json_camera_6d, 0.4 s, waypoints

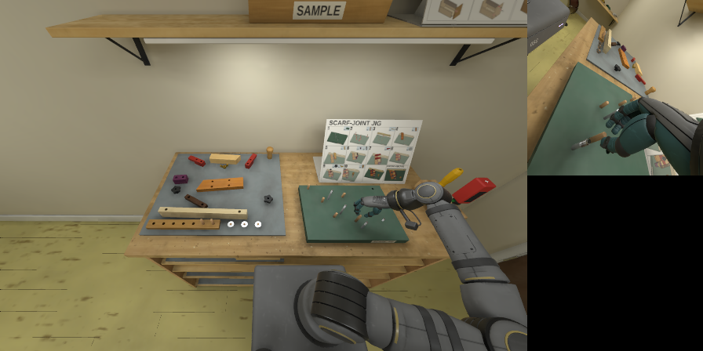R 373 142 661, 1 64 77, -85 -39 34, 14, tips 13 26 105, 21 53 105, 6 53 105. Base. Head 0 49. Camera 1543, 0 -66 -75
{"arm": {"position": [0.373, 0.142, 0.661], "rotation": [-0.523, 0.659, -0.540, -0.852, -0.394, 0.344], "gripper": 0.014, "thumb": [0.013, 0.026, 0.105], "index": [0.021, 0.053, 0.105], "middle": [0.006, 0.053, 0.105]}, "base": [0.000, 0.000, 0.000], "head": [0.000, 0.849]}

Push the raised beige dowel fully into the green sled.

{"arm": {"position": [0.369, 0.129, 0.652], "rotation": [-0.679, 0.553, -0.483, -0.713, -0.339, 0.613], "gripper": 0.017, "thumb": [0.013, 0.025, 0.105], "index": [0.020, 0.054, 0.106], "middle": [0.006, 0.055, 0.105]}, "base": [0.000, 0.000, 0.000], "head": [0.000, 0.849]}
